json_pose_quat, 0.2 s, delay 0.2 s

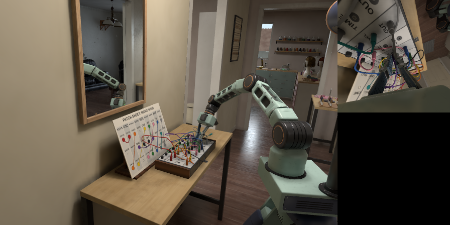R 362 -474 886, 37 44 -82, -76 65 0, 11. Base. Camera 430 883 1450, 8 -96 -28, -100 -9 3
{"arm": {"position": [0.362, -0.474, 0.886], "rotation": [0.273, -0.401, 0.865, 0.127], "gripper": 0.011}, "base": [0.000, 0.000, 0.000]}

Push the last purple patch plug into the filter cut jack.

{"arm": {"position": [0.361, -0.474, 0.871], "rotation": [0.271, -0.401, 0.866, 0.127], "gripper": 0.000}}
